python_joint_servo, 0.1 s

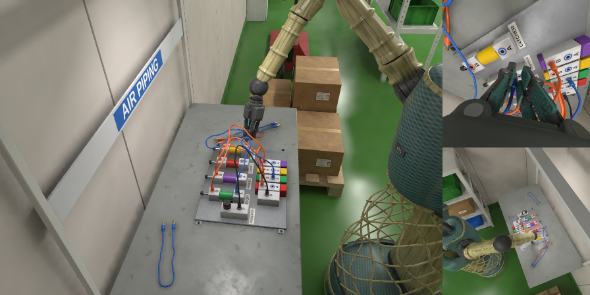R joints 142 27 -3 113 2 -20 -56, 699 -342 132, 20 30 -93, -57 81 13, 13. Torso joints 716. Base. Camera 865 861 1078, -2 -77 -64, -100 6 -4
arm.servo_j([2.478, 0.476, -0.044, 1.971, 0.040, -0.347, -0.984])
arm.gripper.move(0.013)
torso.move(0.716)
base.move(0.000, 0.000, 0.000)

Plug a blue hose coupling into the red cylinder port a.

arm.servo_j([2.428, 0.456, 0.027, 1.977, -0.021, -0.255, -1.053])
arm.gripper.move(0.000)
